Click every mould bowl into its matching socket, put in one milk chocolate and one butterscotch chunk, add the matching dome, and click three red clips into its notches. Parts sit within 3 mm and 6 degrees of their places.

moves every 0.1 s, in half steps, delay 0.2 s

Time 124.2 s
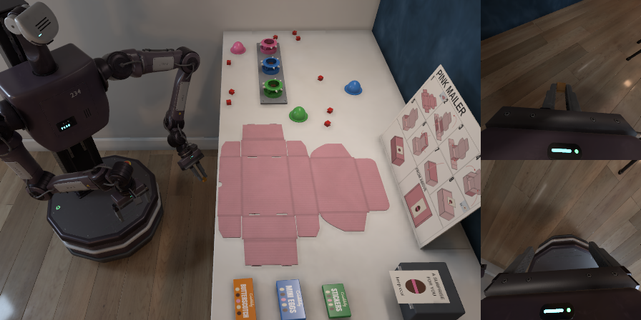C549 R397795445500600500429500430110e313771458 L454832513552571452432500426017e440718581

R499458498e502458499 L497458500e500460500
R498460501e500458500 L497458500e502460499
R498456501e500458500 L499456498e500458500
R497456500e502458499 L500456500e500458500
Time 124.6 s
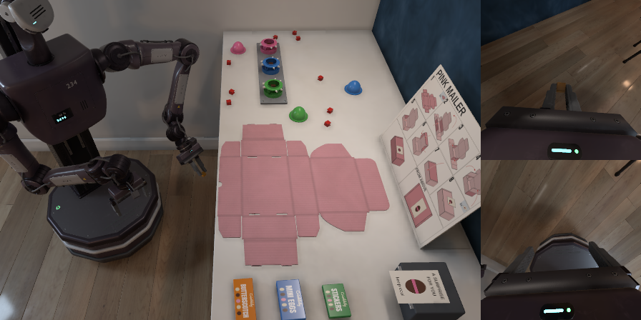C549 R397785445500600500429500430110e313762458 L454823513552571452432500426017e440709581

R497458500e502458499 L498458501e502458499
R497464500e500460500 L500462500e500462497
R498470501e498460501 L497468500e501468494
R500476500e498468501 L497476500e501476494
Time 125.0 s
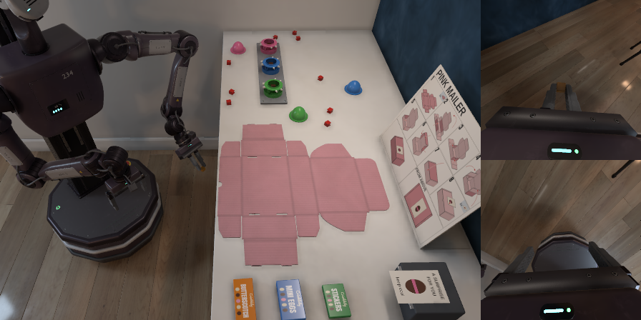C549 R397776445500600500429500430110e313753458 L455814512552571452432500426017e440700581

R499482498e500480500 L500482500e500484497
R497490500e502492499
hold
L497496500
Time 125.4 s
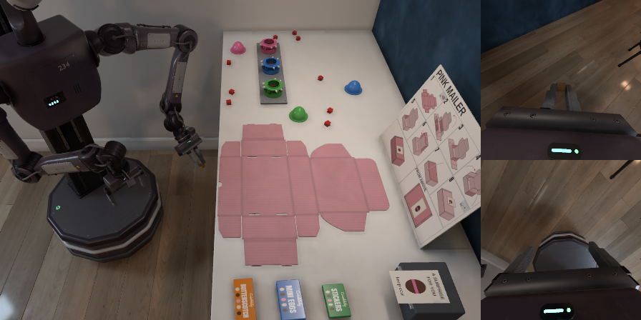C549 R397772445500600500429500430110e313748458 L455810512552571452432500426017e440697580

hold
hold
hold
R500496500 L500496500
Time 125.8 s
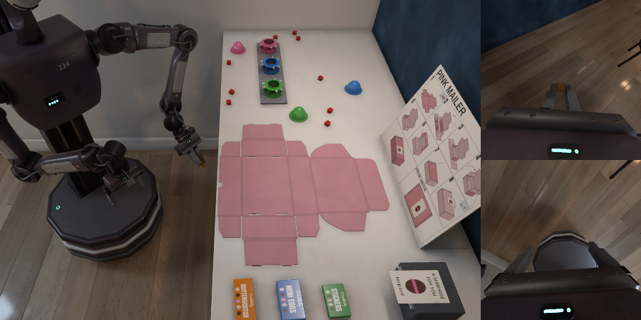C549 R397772445500600500429500430110e313748458 L454809513552571452432500426017e440697580

R500492500e503492500 L500490500e500492500
R497484500e501484502 L499482498e500486500
R497478500e500478500 L497476500e500478500
R497472500e502472499 L497472500e500472500
R497464500e502464499 L498464501e502466499
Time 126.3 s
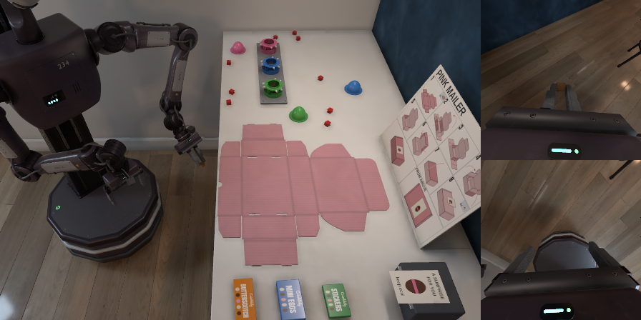C549 R397769445500600500429500430110e313745458 L455807512552571452432500426017e440693581

R497456500e503460500 L498458501e500460500
R498452501e506458501 L499450498e500454503
R500446500e507458499 L497446500e499450506
R499452498e504458499 L500452500e500454503
